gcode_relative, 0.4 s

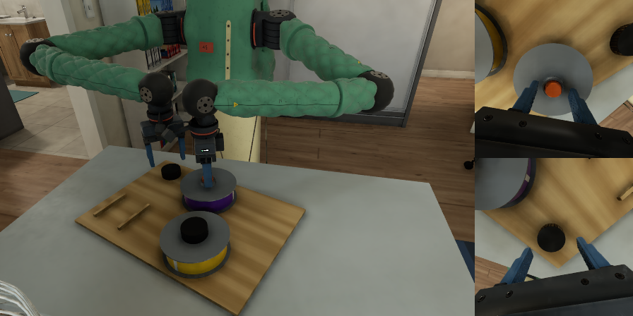R 699 13 65, 0 0 -100, 62 -78 0, 80. L 777 164 80, 0 0 -100, -94 -34 0, 55. Camera 1398 407 534, -83 -22 -52, -24 97 -2

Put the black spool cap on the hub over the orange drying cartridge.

T1 G91 G1 X2.3 Y4.4 Z-6.5
T2 G91 G1 X-5.5 Y15.0 Z21.8 A-8.6 B-3.0 C0.2 S55.0
